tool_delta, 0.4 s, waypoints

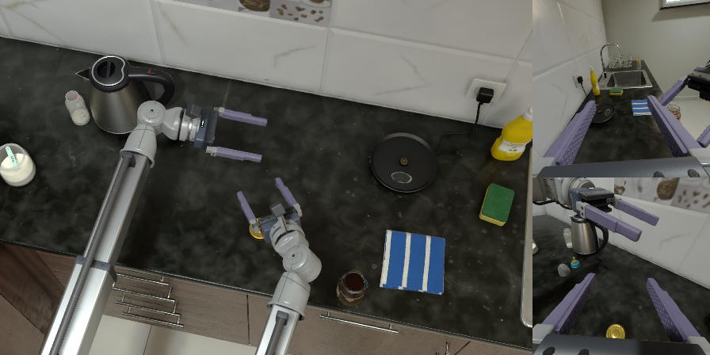R 4 1470 683, -35 39 85, 93 0 38, 80. L 0 1414 781, 98 15 -13, -13 0 -99, 80. Camera 1728, 1 90 44, 100 -1 0

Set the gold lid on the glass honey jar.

R412499538500502500500 L405500515500502500500
